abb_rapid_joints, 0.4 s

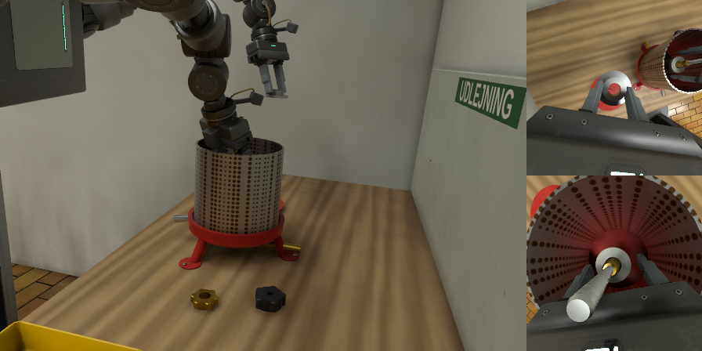R joints 98 11 -110 104 -55 -14 -43, 535 -9 186, 28 27 -92, 69 -73 0, 78. L joints 121 38 -120 100 -53 15 -68, 605 238 343, 28 -27 -92, -69 -72 1, 39. Torso joints 745. Base. Camera 600 -858 426, -1 96 -28, 100 3 7
T_ROB_R: MoveAbsJ [97.6,11.1,-110.1,103.6,-54.7,-13.9,-43.0], vmax, fine, tool0;
T_ROB_R: g_MoveTo 77.7;
T_ROB_L: MoveAbsJ [121.3,37.8,-120.1,99.9,-53.3,15.1,-67.8], vmax, fine, tool0;
T_ROB_L: g_MoveTo 39.2;
Set_torso [745.0];
Set_base [0.0,0.0,0.0];

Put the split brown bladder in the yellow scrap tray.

T_ROB_R: MoveAbsJ [97.6,11.0,-110.1,103.7,-54.8,-14.0,-42.8], vmax, fine, tool0;
T_ROB_R: g_MoveTo 40.7;
T_ROB_L: MoveAbsJ [121.4,37.9,-120.0,100.0,-53.3,15.1,-67.7], vmax, fine, tool0;
T_ROB_L: g_MoveTo 0.0;
Set_base [0.1,0.0,0.0];
